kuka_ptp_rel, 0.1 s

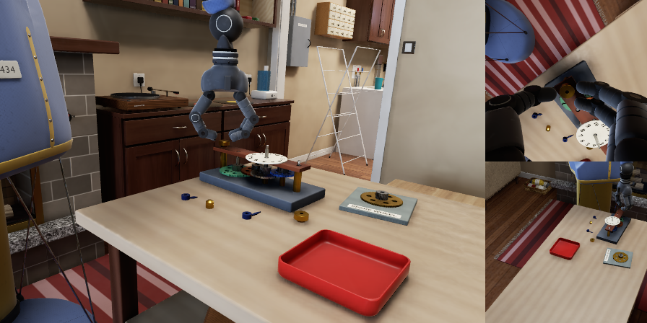R joints 118 18 -108 112 -71 21 163, 656 39 99, 0 0 -100, 94 35 0, 30, tips 0 -27 159, 15 25 160, -15 25 160. Torso joints 512. Camera 845 -823 278, -15 95 -26, 98 17 4

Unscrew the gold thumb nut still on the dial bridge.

PTP_REL {A1 -0.27, A2 0.01, A3 -0.12, A4 0.06, A5 0.11, A6 -0.34, A7 0.03}
